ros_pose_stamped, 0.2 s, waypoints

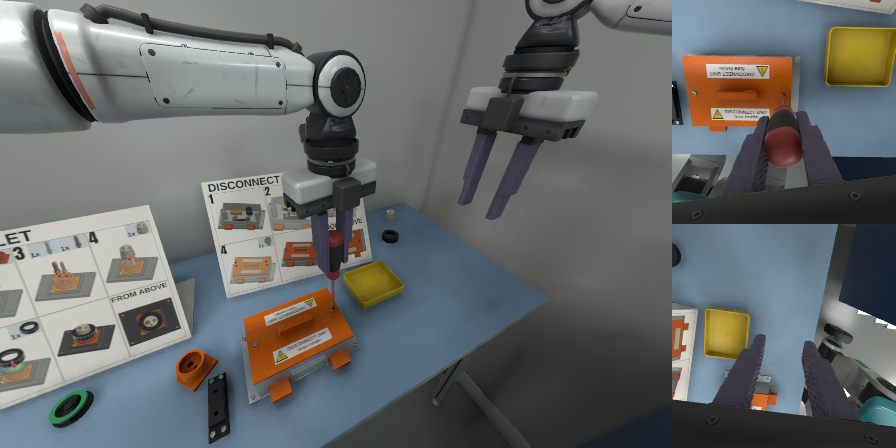R 449 -299 1158, 0 -1 -100, -95 -30 1, 42. L 444 -48 1071, 0 0 -100, 46 -89 0, 29. Base. Camera 157 -13 1344, 82 -12 -57, -14 -99 0
right_pose: {position: {x: 0.4494, y: -0.2995, z: 1.1580}, orientation: {x: 0.808, y: -0.590, z: 0.001, w: 0.003}}
right_gripper: {position: 0.0416}
left_pose: {position: {x: 0.4442, y: -0.0481, z: 1.0707}, orientation: {x: 0.972, y: 0.235, z: -0.001, w: 0.001}}
left_gripper: {position: 0.0289}
base: {forward: 0.0000, left: 0.0000, turn_left: 0.000}

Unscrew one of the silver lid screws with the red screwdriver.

right_pose: {position: {x: 0.4498, y: -0.2989, z: 1.1572}, orientation: {x: 0.807, y: -0.590, z: -0.002, w: 0.000}}
left_pose: {position: {x: 0.4453, y: -0.0481, z: 1.0671}, orientation: {x: 0.946, y: 0.324, z: -0.002, w: 0.002}}
left_gripper: {position: 0.0000}
